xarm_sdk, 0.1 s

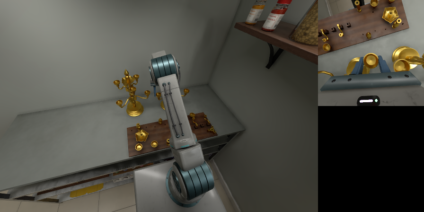R 613 -18 200, -34 7 -94, 20 98 0, 42. Base. Camera 0 131 784, 65 -16 -75, -24 -97 0
arm.set_servo_cartesian([612.6, -18.5, 200.4, 179.8, -20.1, 168.3])
arm.set_gripper_position(321)
base.move(0.0, 0.0, 0.0)

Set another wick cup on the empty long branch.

arm.set_servo_cartesian([612.7, -18.4, 198.3, 179.8, -20.0, 168.3])
arm.set_gripper_position(429)
